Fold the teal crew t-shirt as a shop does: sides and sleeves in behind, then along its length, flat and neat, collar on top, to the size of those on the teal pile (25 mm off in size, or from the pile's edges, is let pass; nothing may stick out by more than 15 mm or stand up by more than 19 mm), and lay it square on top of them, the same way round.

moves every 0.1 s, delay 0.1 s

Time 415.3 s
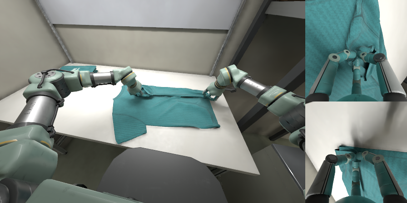C544 R598617382508593536432531434002t500490643i508503642m492503642e616561293 L476616391509588547508452587002t500509644i507496643m492498643e411554327

R499502494493500502500t500514491i480490486m519490486 L499503498491500502500t500484489i479512484m521510484
Rt500499500i498500499m502500499 Lt500501498i498501497m503499497
Rt500487503i511508504m489508504 Lt500513502i512493503m490491503
Rt500486504i514510505m486510505 Lt500515503i514491504m487489504
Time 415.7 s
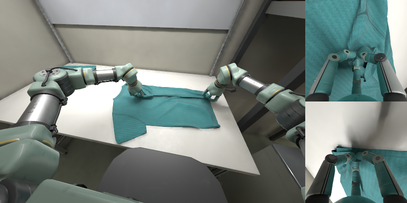C544 R598618380506595530432526432007t500487644i509504643m491505643e614560294 L476617390508591540508459591006t500512644i509495643m490497643e413553327

Rt500487503i515511504m485510504 Lt500515503i515491504m486489504
Rt500495501i507505502m493504502 Lt500506501i507496502m493495502
Ri502501500m498501500 Lt500501500i502499500m498499500
R499498499t500499500i501500500m499500500 Lt500502500i502498500m497499500
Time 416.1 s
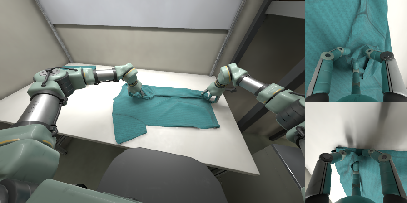C544 R598618380506595530432526432035t500475647i522513647m478513646e614560295 L476617391508591540508459591036t500526646i522487647m477487646e414553327

R499496498 L500497498499499500500
R500493498499499500500 L499495498m498499500
R501487496497497500500 L499492497498499500500
R502482494495495500500 L499488496498499500500i501500500
R501476489493493501500 L499484495497498501500
